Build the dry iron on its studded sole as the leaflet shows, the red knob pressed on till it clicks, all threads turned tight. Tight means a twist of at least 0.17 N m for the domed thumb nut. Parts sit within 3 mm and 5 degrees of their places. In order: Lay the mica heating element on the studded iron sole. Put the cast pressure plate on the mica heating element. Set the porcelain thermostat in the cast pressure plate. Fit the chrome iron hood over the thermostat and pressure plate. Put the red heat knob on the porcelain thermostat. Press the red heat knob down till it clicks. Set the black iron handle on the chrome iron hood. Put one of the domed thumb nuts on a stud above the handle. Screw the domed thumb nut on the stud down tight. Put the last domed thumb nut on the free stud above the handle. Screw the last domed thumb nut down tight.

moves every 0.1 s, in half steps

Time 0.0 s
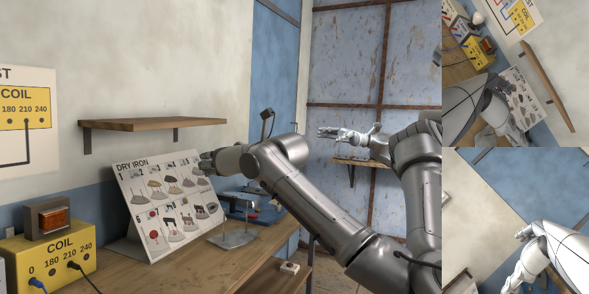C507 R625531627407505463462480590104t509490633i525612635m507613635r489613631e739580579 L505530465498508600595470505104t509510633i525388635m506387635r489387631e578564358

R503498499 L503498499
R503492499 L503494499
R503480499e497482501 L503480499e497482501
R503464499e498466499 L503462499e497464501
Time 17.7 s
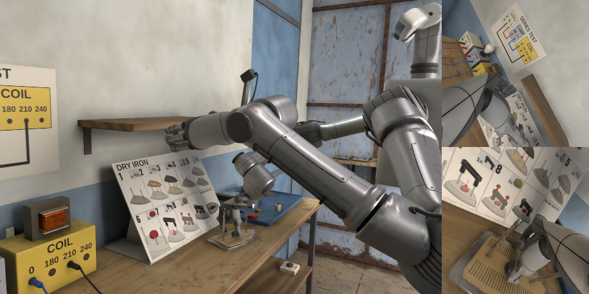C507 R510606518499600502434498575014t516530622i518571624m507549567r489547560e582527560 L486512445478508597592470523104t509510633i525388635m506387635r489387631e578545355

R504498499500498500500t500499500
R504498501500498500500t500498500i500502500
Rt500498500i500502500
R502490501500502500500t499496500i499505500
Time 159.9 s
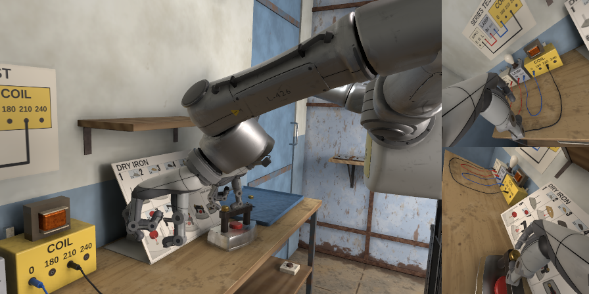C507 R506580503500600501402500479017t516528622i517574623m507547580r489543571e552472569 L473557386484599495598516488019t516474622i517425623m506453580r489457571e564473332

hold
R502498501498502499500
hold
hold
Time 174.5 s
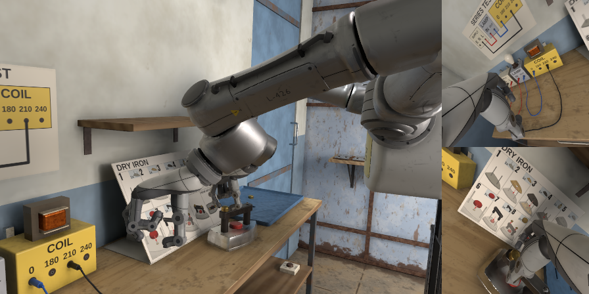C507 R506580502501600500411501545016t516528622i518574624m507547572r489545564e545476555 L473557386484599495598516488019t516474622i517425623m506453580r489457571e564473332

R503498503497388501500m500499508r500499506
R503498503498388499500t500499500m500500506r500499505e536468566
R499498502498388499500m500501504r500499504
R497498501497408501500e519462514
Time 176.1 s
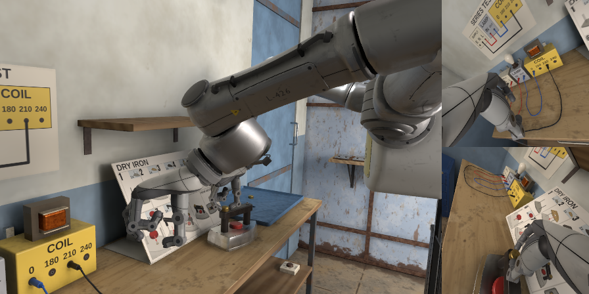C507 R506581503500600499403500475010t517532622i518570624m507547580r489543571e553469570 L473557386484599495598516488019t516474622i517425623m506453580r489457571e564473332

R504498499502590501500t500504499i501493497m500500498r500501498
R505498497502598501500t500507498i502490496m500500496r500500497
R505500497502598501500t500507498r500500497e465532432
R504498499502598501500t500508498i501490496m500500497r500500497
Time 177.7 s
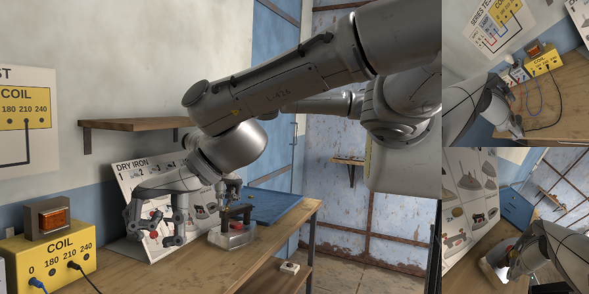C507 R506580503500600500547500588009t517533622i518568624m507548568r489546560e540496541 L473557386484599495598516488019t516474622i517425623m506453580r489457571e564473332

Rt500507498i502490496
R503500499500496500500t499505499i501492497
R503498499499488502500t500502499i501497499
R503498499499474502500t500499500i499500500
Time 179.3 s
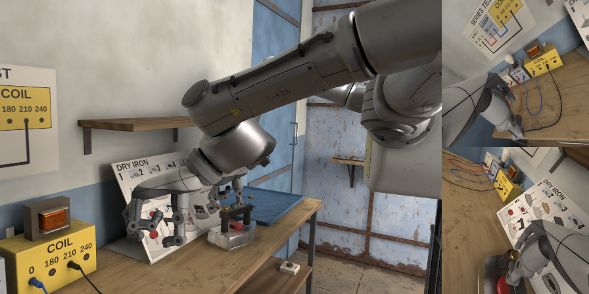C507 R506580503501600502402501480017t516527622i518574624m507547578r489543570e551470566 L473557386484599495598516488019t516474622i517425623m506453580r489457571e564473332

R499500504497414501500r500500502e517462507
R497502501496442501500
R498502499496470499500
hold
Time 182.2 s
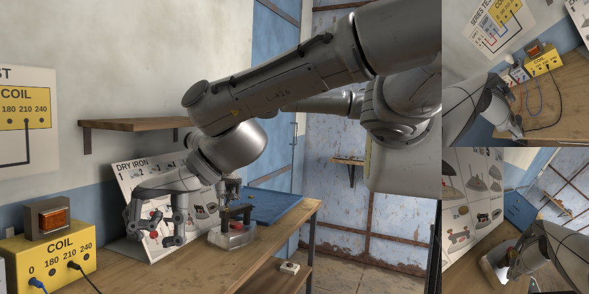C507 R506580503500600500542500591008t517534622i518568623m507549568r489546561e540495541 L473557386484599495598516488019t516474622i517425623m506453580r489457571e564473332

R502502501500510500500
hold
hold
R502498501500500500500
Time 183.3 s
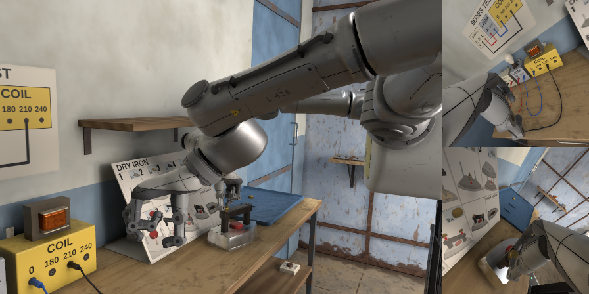C507 R506580503501600501547499588008t517533622i518568623m507549568r489546560e540496541 L473557385484599495598516488019t516474622i517425623m506453580r489457571e564473332

R502498501500498500500t500507498i501494498
R502500501497488501500t500503499i500497499
R502500501497474501500t500499500i500499500
R503498499500456500500i500501500
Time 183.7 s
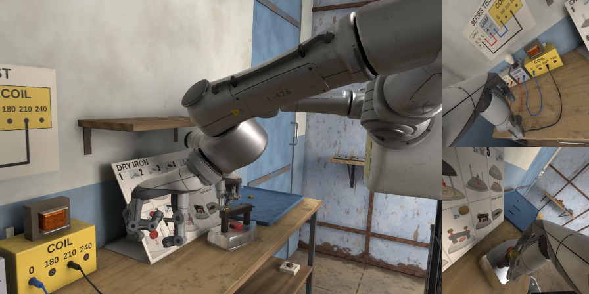C507 R506580503500600500535500594010t517533622i518569623m507549568r489546560e540495541 L473557386484599495598516488019t516474622i517425623m506453580r489457571e564473332

R503494499500438500500t500499500
R503494499500416500500t500499500i500501500
R504496501500398500500t500498500i500501500
R504498501499390502500t499496500i499503500
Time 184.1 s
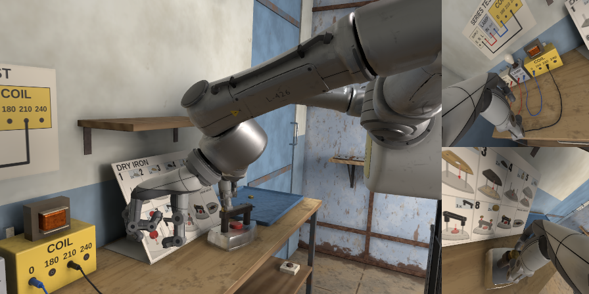C507 R506580502500600500471500596012t516531622i518571623m507549568r489546560e541486544 L473557385484599495598516488019t516474622i517425623m506453580r489457571e564473332

R503498503499388502500i500503499
R503496503500388500500m500500501r500500501
R503496503500388500500i500501500m500499506r500498505
R503498503498388499500t500499500m500498508r500499506
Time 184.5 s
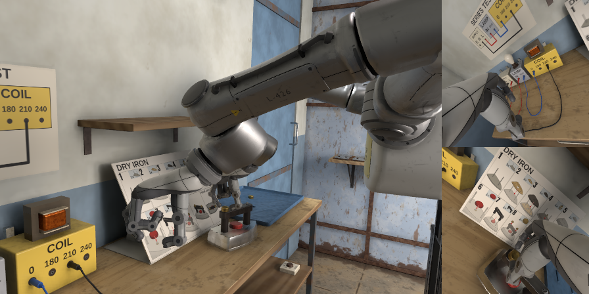C507 R506580502500600501410500543016t516528622i518574623m507548571r489545563e545475555 L473557386484599495598516488019t516474622i517425623m506453580r489457571e564473332

R503498503498392499500i500500501m500498508r500499506
R501500504497414501500m500500506r500499506e527480553
R499504502497442501500m500501504r500499505
R500504500497472501500
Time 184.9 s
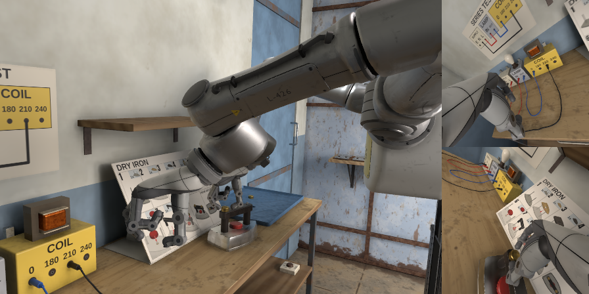C507 R506580503500600501401500488017t516528622i518574623m507547579r489544570e551470566 L473557386484599495598516488019t516474622i517425623m506453580r489457571e564473332

hold
R501498503500500500500m499500501
R501498503
Rm500500501
Rt500502500i500499500
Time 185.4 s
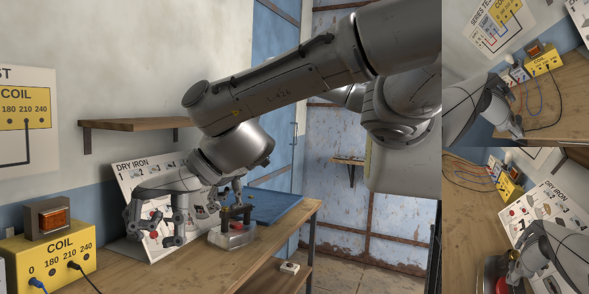C507 R506580503500600501401500487017t516528622i518574623m507547580r489544571e551470567 L473557386484599495598516488019t516474622i517425623m506453580r489457571e564473332

Rt501505500i500496500
R502498501498504499500i500495500
R502498501498506499500t501505500i500495500
R504498501500512500500t500501500i500495500
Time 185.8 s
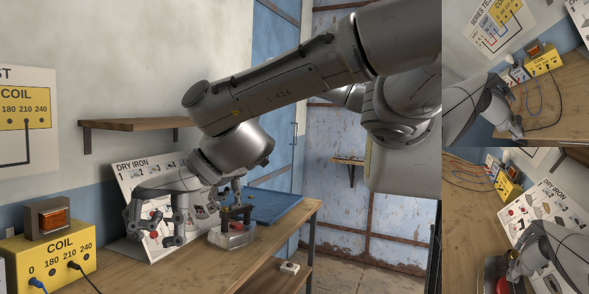C507 R506580503500600500400500490010t517532622i518569624m507547580r489544571e551471567 L473557386484599495598516488019t516474622i517425623m506453580r489457571e564473332

R504498501500534500500t500502499i500498499m500500499
R504500501500556500500t500506498i501495497m500500497r500500498
R504500499502576501500t501509497i502492496m500500496r500500497
R504498499502588501500t500509498r500500497
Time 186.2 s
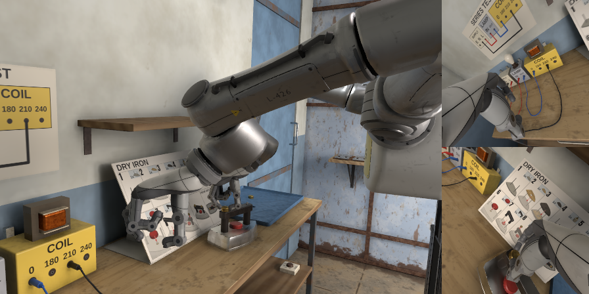C507 R506580503500600500406500534008t517534621i519569623m507547577r489544569e548474561 L473557385484599495598516488019t516474622i517425623m506453580r489457571e564473332

R504498499502592501500t500508498m500500497r500500497
R504500499502594501500t500506499i500493498m500500497r500500497
R503500499502594501500t500503499i500496499m500500497r500500497
R503500499500594500500t500503499m500500497r500501497
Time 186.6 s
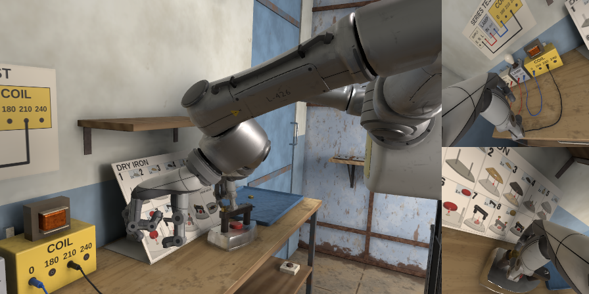C507 R506580503500600500448500586008t517534622i518569623m507547573r489544565e543482550 L473557385484599495598516488019t516474622i517425623m506453580r489457571e564473332

R504502499500594500500
R504500499500594500500
R503500499501594498500m500500501r500500501
R503500499501590498500
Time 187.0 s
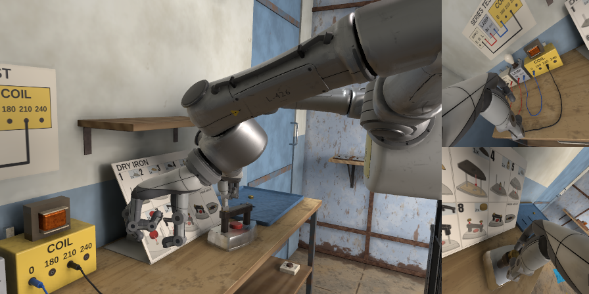C507 R506580502500600500514500599008t517534621i518569623m507547572r489545564e540491543 L473557386484599495598516488019t516474622i517425623m506453580r489457571e564473332

R504502499500574500500t500503500
R504502501500554500500t500503500e497522482
R504502501500530500500t500503500
R502502501
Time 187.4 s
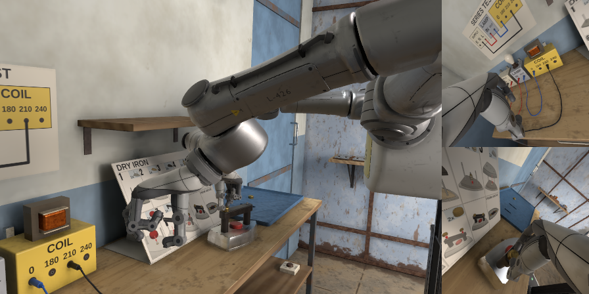C507 R506580502500600500546499589008t517534622i519568623m507547573r489545564e540496541 L473557385484599495598516488019t516474622i517425623m506453580r489457571e564473332

hold
hold
R502498501500500500500
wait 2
Rt500504499i500496499
R504498501t500504499
Rt500504499
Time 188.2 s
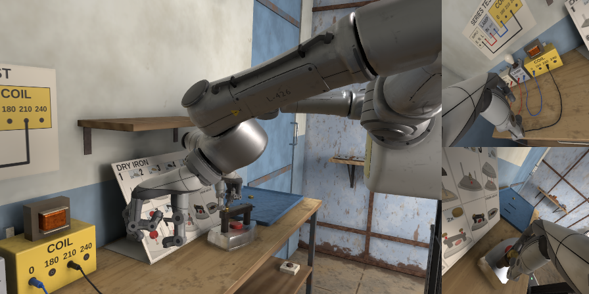C507 R506580502501600501546499589007t517534622i518568623m507547573r489545564e540496541 L473557386484599495598516488019t516474622i517425623m506453580r489457571e564473332

Rt500504499
hold
R502500501500498500500t500503499i500497499
R502502501499488502500t500501500i500499500
R502502501499474502500t500499500i500501500
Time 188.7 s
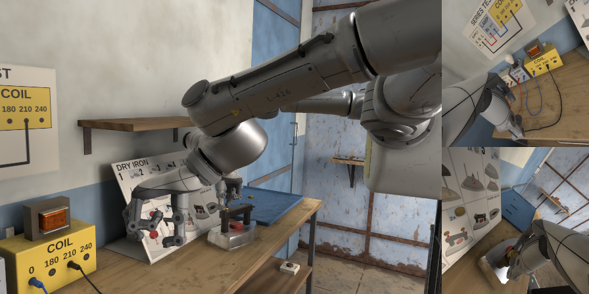C507 R506580502500600500541500591008t517534622i518568623m507547573r489545564e540495541 L473557386484599495598516488019t516474622i517425623m506453580r489457571e564473332

R500500500500454500500
R500498500500436500500t500498500i500501500
R502496501498414499500i500501500
R504496501498396499500t500496500i500503500
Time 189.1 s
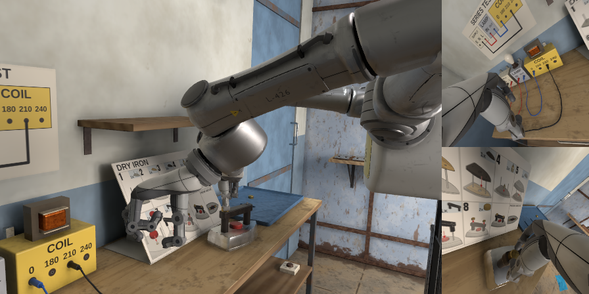C507 R506580502501600500489500599011t517532622i518571623m507547573r489545564e540488543 L473557385484599495598516488019t516474622i517425623m506453580r489457571e564473332

R504496501499390502500t499496500i499503500
R506498502499388502500i499503500
R506498502500388500500t500498500i500501500m500500502r500499502
R503496503500390500500m500500505r500499504
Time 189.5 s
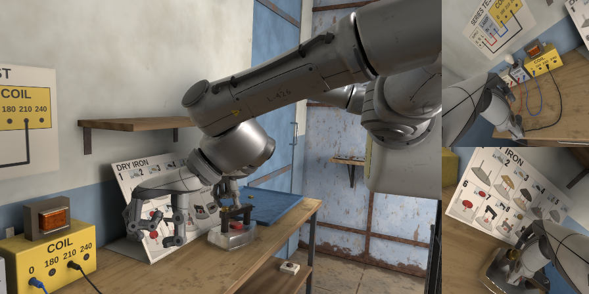C507 R506580502501600500419500559016t516528622i517574623m507547574r489544566e544478552 L473557385484599495598516488019t516474622i517425623m506453580r489457571e564473332

R501498504500390500500t500499500m500500505r500499505
R501498503497388501500m500500504r500500504
R501498503497388501500r500500503e536468566
R501498504498394499500m500500502
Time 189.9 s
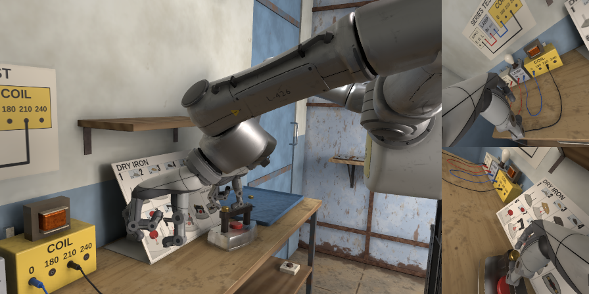C507 R506580503500600501402500481017t516528622i518574623m507547579r489544571e551470566 L473557386484599495598516488019t516474622i517425623m506453580r489457571e564473332

R499500504498418499500
R497502501497446501500
R499502502497474501500
R499500502498492499500
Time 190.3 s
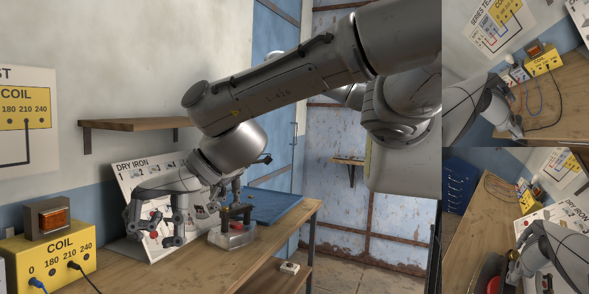C507 R506580503499600501414500449017t516528622i518574623m507547580r489544571e553465567 L473557385484599495598516488019t516474622i517425623m506453580r489457571e564473332

hold
hold
hold
Rt500504500i500497500
Rt501505500i500496500
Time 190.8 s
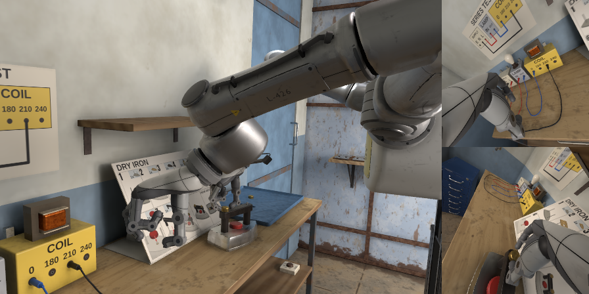C507 R506580503500600500414500449016t516528622i518573623m507547580r489544571e553465567 L473557386484599495598516488019t516474622i517425623m506453580r489457571e564473332

Ri501496500
Rt501505500i501496500
Rt500499500i500496500
Rt500501500i500499500
Rt501511496i502490495m500500498r500500498
Rt502521492i503482490m500500496r500500497
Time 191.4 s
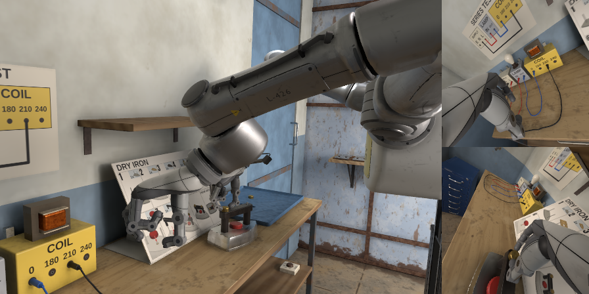C507 R506580503500600500414500449010t517532622i519568623m507547580r489544571e553465567 L473557385484599495598516488019t516474622i517425623m506453580r489457571e564473332

Rt502526489i504477487r500500497
Rt502525491i504479489m500500497r500500497
R504500501500514500500t502525490i504478488m500500497r500500497
R504500499500534500500t502525490m500500497r500500497
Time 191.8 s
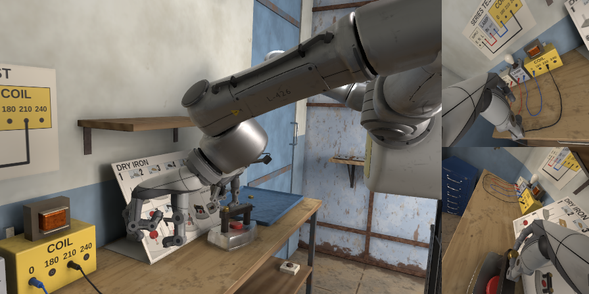C507 R506580503500600500412500452007t517534622i522567623m507547575r489544567e553466568 L473557386484599495598516488019t516474622i517425623m506453580r489457571e564473332

R505500497498546499500t502525490m500500497r500500497
R505500497498552499500t503525490m500500497r500501497e489532496
R505502497500552500500t503525489m500500497r500501497
R503502497500552500500t503525489m500500497
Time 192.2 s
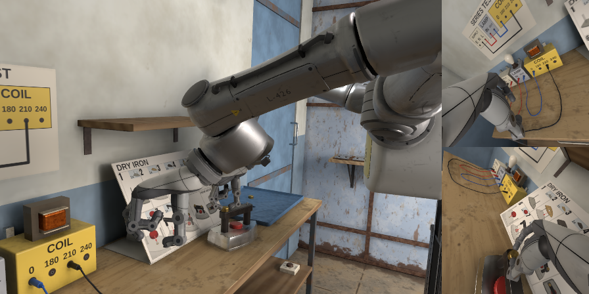C507 R506580503500600500401500486007t517534622i522567623m507547571r489545563e552472569 L473557386484599495598516488019t516474622i517425623m506453580r489457571e565473332

R503502497500552500500t503525489m500501497r500501498
R503502497500554500500t503525489
R503502497500554500500t503525489r500501499
R503502497500552500500t504525489r500501499
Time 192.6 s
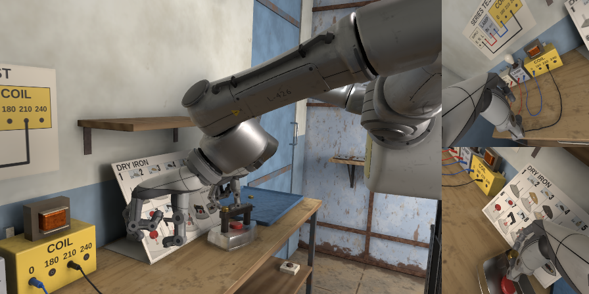C507 R506580503500600500403500523008t517534622i522567623m507548568r489546561e548475563 L473557386484599495598516488019t516474622i517425623m506453580r489457571e564473332

R503502497500552500500t504525489
R503502497500554500500
R503502497500554500500
R503502497500554500500
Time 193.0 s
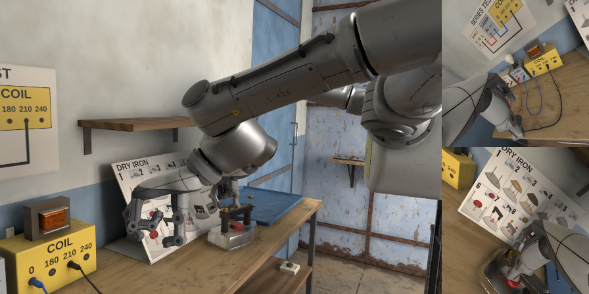C507 R506580503500600500418500557008t517534622i522567623m507548568r489546560e545479556 L473557386484599495598516488019t516474622i517425623m506453580r489457571e564473332

R501502496500554500500
R503502499500554500500
R504502501500540500500
R504502501500520500500
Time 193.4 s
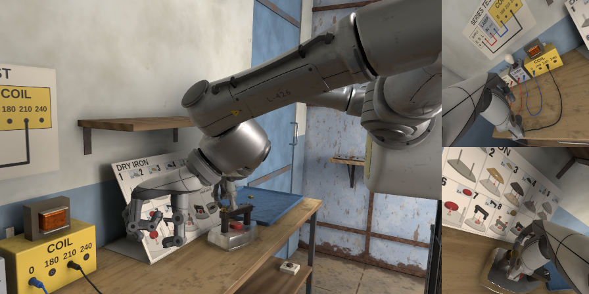C507 R506580502500600500442500582007t517534622i523567623m507548568r489546560e543483551 L473557385484599495598516488019t516474622i517425623m506453580r489457571e564473332

hold
hold
R504498501500500500500
hold
hold
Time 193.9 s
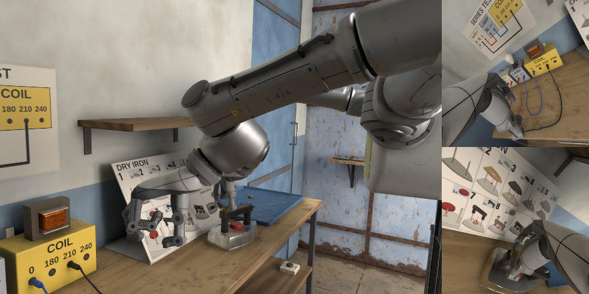C507 R506580502500600500444500583007t517535622i523567623m507548568r489546560e542484550 L473557385484599495598516488019t516474622i517425623m506453580r489457571e564473332

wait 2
Rt506525489
R504498501500500500500t506525489
Rt507525489
Rt507524489
Rt504516494i499484492
Rt501504499i499496499
Rt500499500i501500500
Ri501501500
Rt500499500i501502500
